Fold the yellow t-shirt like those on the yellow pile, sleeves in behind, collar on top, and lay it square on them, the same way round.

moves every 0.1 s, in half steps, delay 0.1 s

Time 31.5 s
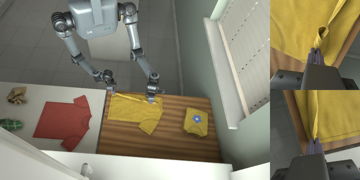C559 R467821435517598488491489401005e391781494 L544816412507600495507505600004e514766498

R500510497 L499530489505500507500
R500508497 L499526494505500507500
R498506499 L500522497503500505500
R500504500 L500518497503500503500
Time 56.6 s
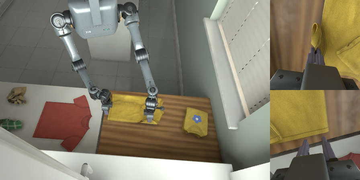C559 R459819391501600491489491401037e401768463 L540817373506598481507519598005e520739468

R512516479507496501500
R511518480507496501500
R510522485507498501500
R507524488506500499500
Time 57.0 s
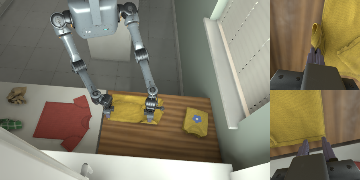C559 R461823386500600497492497400037e404761455 L540817373506598481507519598005e520739468

R506520492
R504514495503500500500
R501508498
hold
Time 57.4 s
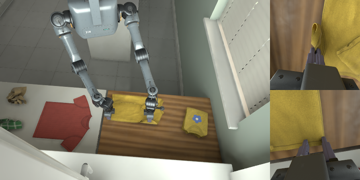C559 R462827385500600500492500400037e406757451 L540817373506598481507519598005e520739468

R500500500
hold
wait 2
R500504500
R500506500
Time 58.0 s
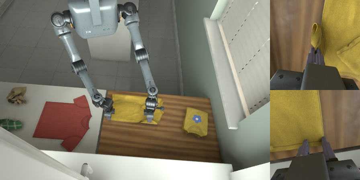C559 R462827385500600500492500400037e406757450 L540817373506598481507519598005e520739468

R500506500
R500506500
R500508500500500500497
R500508500500500500496
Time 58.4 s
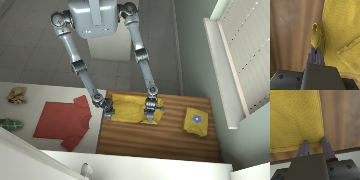C559 R462828385500600500492500400037e406756450 L540817373506598481507519598005e520739468

R500504500500500500509
hold
hold
R499506502
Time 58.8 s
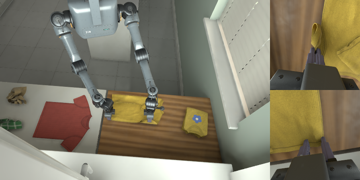C559 R463829384500600500492500400033e407756450 L540817373506598481507519598005e520739468

hold
R499504502500500500492
R499504504
R499506507500500500490
R501506508
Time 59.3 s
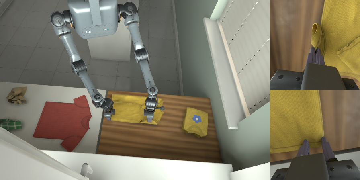C559 R463828384500600500492500400036e407756450 L540817373506598481507519598005e520739468

R500506510
R500506510500500500490
R498506512500500500490
R498506512500500500495
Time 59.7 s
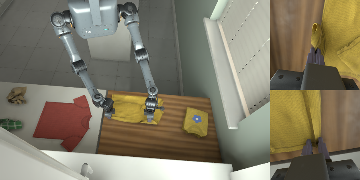C559 R463829386500600500492500400017e406757451 L540816373506598481507519598005e520739468

R500506513500500500492
R500506513500500500494
R500508513
R500508510
